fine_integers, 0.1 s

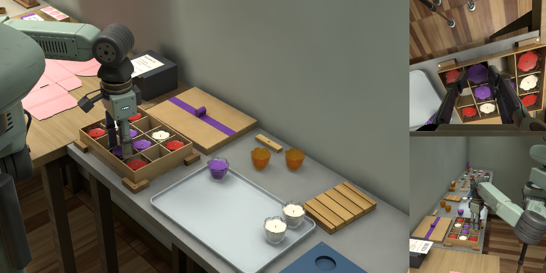R 534 -48 63, 0 0 -100, 56 83 0, 45. Base. Camera -364 -751 877, 72 39 -58, 48 -88 0
53355,-4826,6269,9287,30006,-27,4514,0,0,0

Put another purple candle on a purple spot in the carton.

53355,-4825,6269,9281,30005,-23,6014,-3,-3,-1
